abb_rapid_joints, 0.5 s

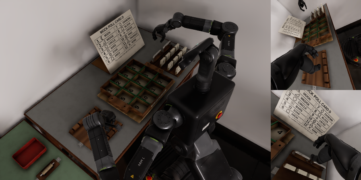R joints 106 61 -98 94 80 -56 25, 577 -319 186, 4 1 -100, 98 21 4, 31, tips 15 24 124, 24 70 125, 6 70 125, -10 40 66, -22 39 60. L joints 102 113 -89 134 116 -68 -39, 256 348 165, 0 0 -100, -54 84 0, 30, tips 15 -25 124, 24 -70 125, 7 -69 125, -10 -41 66, -22 -39 60. Torso joints 254. Base. Camera -261 634 1150, 48 -42 -77, -66 -75 1
T_ROB_R: MoveAbsJ [105.8,61.3,-97.6,93.7,80.2,-55.6,24.7], vmax, fine, tool0;
T_ROB_R: g_MoveTo 31.0;
T_ROB_R: Set_thumb [15.0,23.9,124.2];
T_ROB_R: Set_index [23.6,70.0,125.4];
T_ROB_R: Set_middle [6.0,69.8,125.4];
T_ROB_R: Set_ring [-10.0,40.3,66.0];
T_ROB_R: Set_little [-21.7,39.3,59.7];
T_ROB_L: MoveAbsJ [102.5,112.6,-89.3,133.7,115.7,-68.1,-38.7], vmax, fine, tool0;
T_ROB_L: g_MoveTo 29.8;
T_ROB_L: Set_thumb [14.8,-24.6,124.2];
T_ROB_L: Set_index [23.8,-69.6,125.1];
T_ROB_L: Set_middle [6.5,-69.3,125.2];
T_ROB_L: Set_ring [-10.0,-40.5,66.1];
T_ROB_L: Set_little [-21.6,-39.3,59.6];
Set_torso [253.7];
Set_base [0.0,0.0,0.0];

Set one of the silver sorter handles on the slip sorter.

T_ROB_R: MoveAbsJ [91.3,68.3,-98.3,103.2,49.8,-33.7,46.2], vmax, fine, tool0;
T_ROB_R: g_MoveTo 32.3;
T_ROB_R: Set_thumb [15.1,23.6,124.5];
T_ROB_R: Set_index [23.6,70.6,125.4];
T_ROB_R: Set_middle [6.0,70.8,125.3];
T_ROB_R: Set_ring [-10.1,39.9,65.4];
T_ROB_R: Set_little [-21.5,39.4,59.7];
T_ROB_L: g_MoveTo 30.2;
T_ROB_L: Set_thumb [14.9,-23.8,124.3];
T_ROB_L: Set_index [23.8,-69.7,125.1];
T_ROB_L: Set_middle [6.5,-69.4,125.1];
T_ROB_L: Set_ring [-10.1,-40.0,65.4];
T_ROB_L: Set_little [-21.4,-39.4,59.7];
Set_base [-0.1,-0.2,0.0];
